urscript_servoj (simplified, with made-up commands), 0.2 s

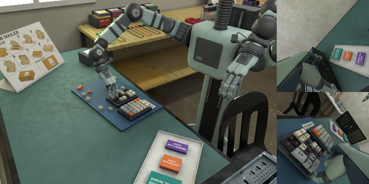R joints 123 24 -4 76 -41 -52 -81, 527 -255 65, 0 -1 -100, 0 100 -1, 29, tips 12 10 104, 13 68 105, 5 36 61, -8 34 54. L joints 168 52 49 116 74 -19 -33, 440 280 309, 0 0 -100, -100 0 0, 81, tips 13 10 103, 18 -89 104, 3 -89 105, -11 -90 102. Torso joints 594. Base. Camera 1069 532 686, -57 -62 -55, -74 67 2
right: servoj([2.1510, 0.4269, -0.0669, 1.3199, -0.7089, -0.9090, -1.4062])
right: rq_move(162)
right: set_thumb([0.012, 0.010, 0.104])
right: set_index([0.013, 0.068, 0.105])
right: set_middle([0.005, 0.036, 0.061])
right: set_ring([-0.008, 0.034, 0.054])
left: servoj([2.9344, 0.9129, 0.8567, 2.0168, 1.2889, -0.3240, -0.5751])
left: rq_move(0)
left: set_thumb([0.013, 0.010, 0.103])
left: set_index([0.018, -0.089, 0.104])
left: set_middle([0.003, -0.089, 0.105])
left: set_ring([-0.011, -0.090, 0.102])
set_torso([0.594])
set_base([0.000, 0.000, 0.0000])

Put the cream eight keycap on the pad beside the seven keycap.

right: servoj([2.1621, 0.4280, -0.0692, 1.3245, -0.7101, -0.9158, -1.4025])
right: set_thumb([0.013, 0.010, 0.104])
right: set_index([0.013, 0.069, 0.105])
right: set_ring([-0.008, 0.034, 0.055])
set_base([0.000, 0.000, 0.0002])
